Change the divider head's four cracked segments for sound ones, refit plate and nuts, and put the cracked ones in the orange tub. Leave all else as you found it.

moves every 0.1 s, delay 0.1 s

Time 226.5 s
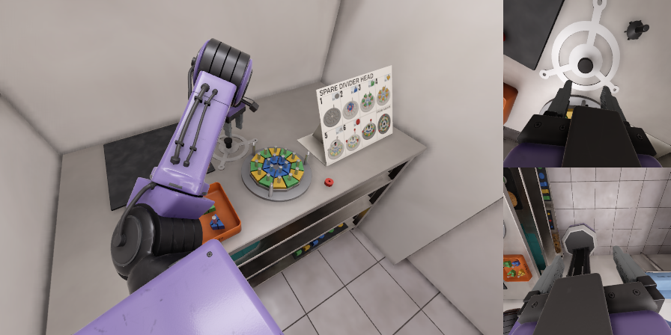C548 R591566253500600500561500421094e591530171 L478638425499600501561500579056e482547351 E552548

L493518503500500499500
hold
hold
hold
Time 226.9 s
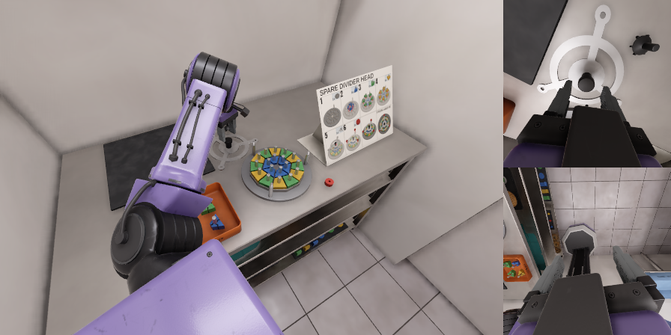C548 R591566253500600500561500421094e591530171 L474644426500600500561500579056e480550352 E552548

L499500500
hold
hold
L500507500
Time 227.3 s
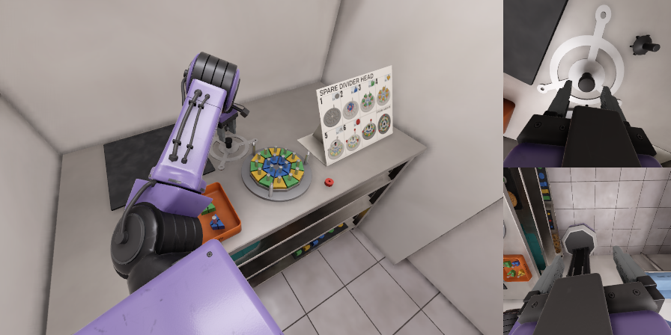C548 R591566253500600500561500421094e591530171 L474644426500600500561500579056e480550352 E552548

L500515500500500500496
L500525499
L500527500
L500522500
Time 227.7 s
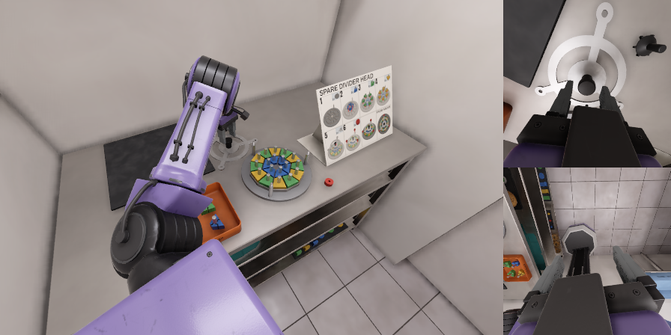C548 R591566253500600500561500421094e591530171 L474650426500600500561500579052e480554354 E552548

L500513500
hold
hold
hold
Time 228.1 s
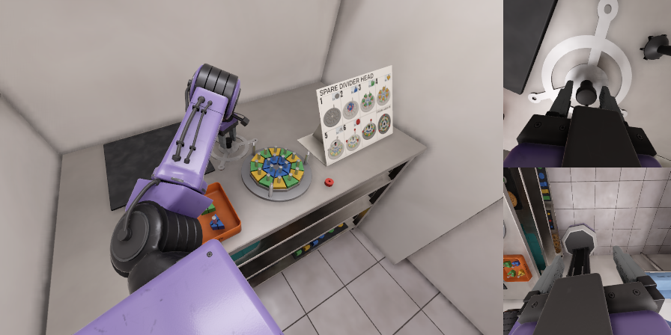C548 R591566253500600500561500421094e591530171 L474654426500600500561500579052e480556354 E552548

L500500500500500500460
L500500500500500500460
L500500500500500500460
L501500500500500500490
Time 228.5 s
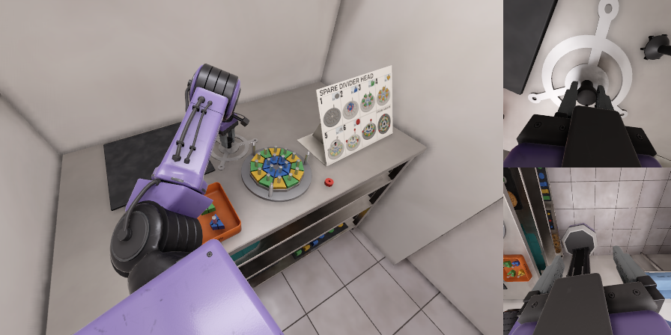C548 R591566253500600500561500421094e591530171 L474654426500600500561500579035e480556355 E552548

L501499500500500500490
L500497500500500500490
L500493500
L500487500
L500483499
L500486499
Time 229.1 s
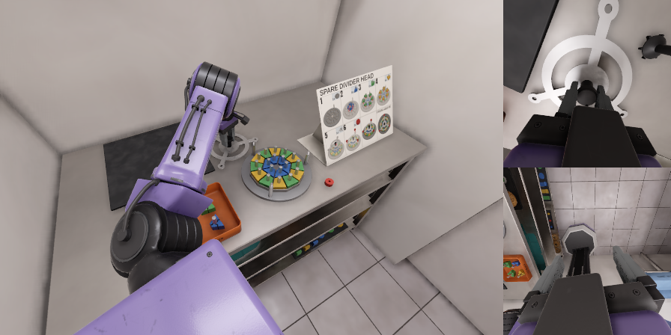C548 R591566253500600500561500421094e591530170 L474651426500600500561500579035e480554354 E552548

L500490500
L500496500
hold
hold
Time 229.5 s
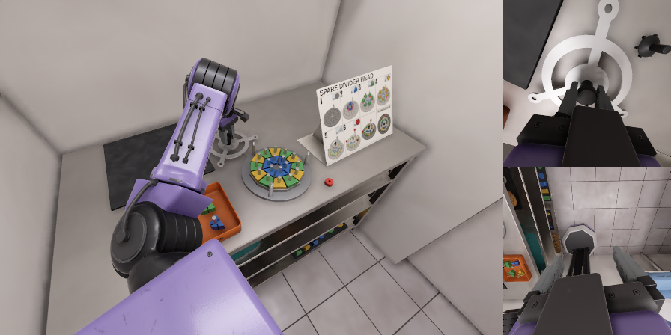C548 R591566253500600500561500421094e591530171 L474649426500600500561500579035e480553353 E552548

hold
L500489499
L501478499
L503461498
L506447495
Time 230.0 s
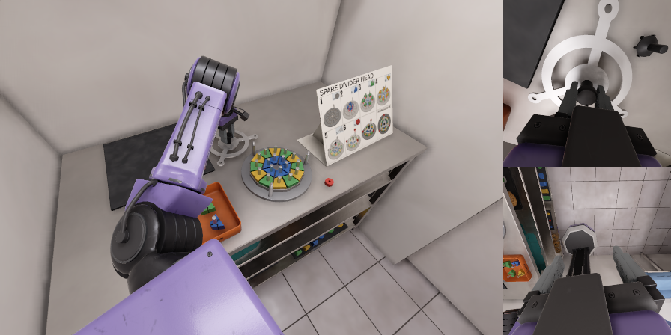C548 R591566253500600500561500421094e591530170 L474646426500600500561500579035e480549352 E552548

L511438491500501500500
L519437485e511462476
L529447477
L540459469499502500500
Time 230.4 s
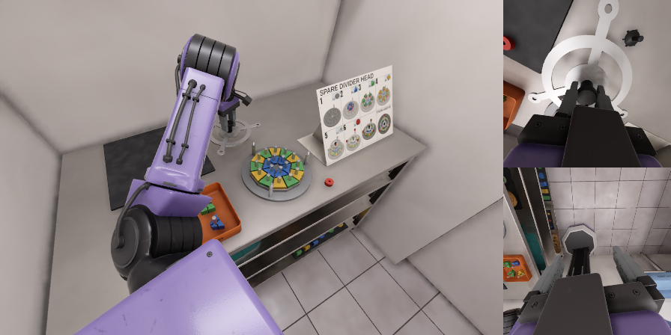C548 R591566253500600500561500421094e591530171 L479626423500600500562499579035e483537344 E552548

L548476463
L553488459499503500500
L555496457
L556499457500503500500
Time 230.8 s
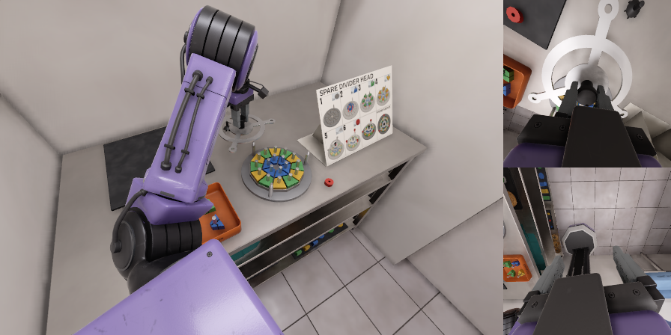C548 R591566253500600500561500421094e591530171 L492619413500600500563500578035e489530336 E552548

L556500457
L556503457500502500500
L552512459499502500500e528499472
L547522463499502500500
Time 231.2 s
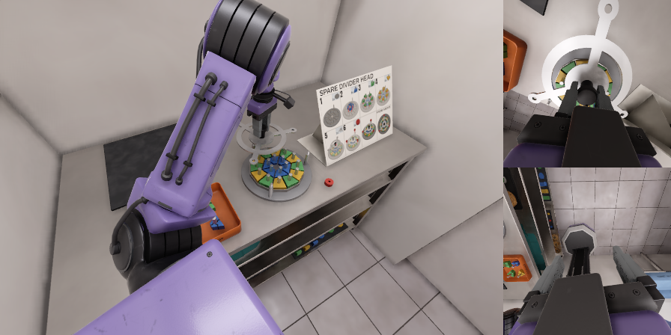C548 R591566253500600500561500421094e591530171 L512619397500600501565500576035e500525322 E552548

L532530474
L518531486
L506524495
L501514499
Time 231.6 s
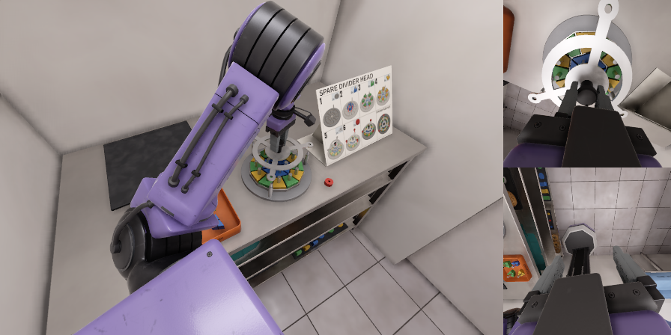C548 R591566253500600500561500421094e591530171 L523628389500600500566500575035e506529321 E552548

hold
hold
hold
hold
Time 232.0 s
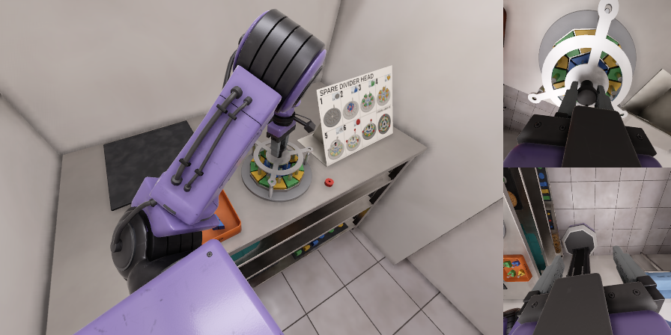C548 R591566253500600500561500421094e591530171 L523631389500600500566500575035e507529321 E552548

L500499500
hold
L500500500
L500502499
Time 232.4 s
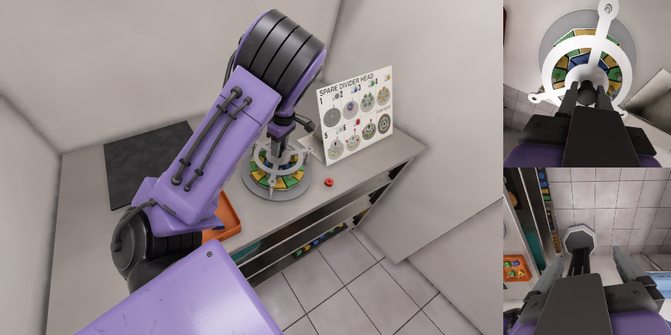C548 R591566253500600500561500421094e591530171 L523631389500600500566500575035e507529321 E552548

L499504500
L499505500
L499505500
L500505500
